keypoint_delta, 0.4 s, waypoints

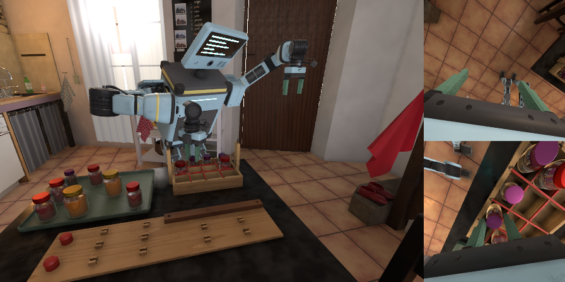R -86 346 762, -1 100 0, 85 1 -53, 39. L 419 93 1022, 0 100 0, -84 0 -55, 110. Base. Camera 1172, 0 33 94, 100 1 0

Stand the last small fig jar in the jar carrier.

R459471501494500507505500491 L500500500
